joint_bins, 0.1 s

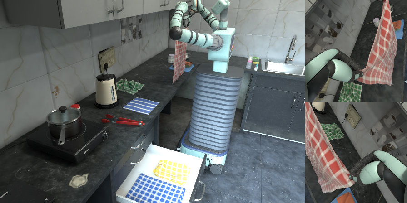R joints 97 75 -45 124 140 -112 92, 348 -152 1304, -14 0 -99, 92 37 -13, 0, tips 13 36 103, 18 46 105, 4 45 104. L joints 87 68 -33 121 142 -115 82, 347 136 1304, -14 0 -99, -80 59 11, 0, tips 15 -38 103, 18 -46 106, 4 -46 105. Torso joints 333. Base. Camera -237 1925 1597, 36 -82 -45, -91 -41 2

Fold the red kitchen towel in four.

121 126 128 129 118 132 124 0 128 128 128 128 128 128 128 128 128 122 125 128 128 119 130 125 1 128 128 128 128 128 128 128 128 128 128 128 128 128
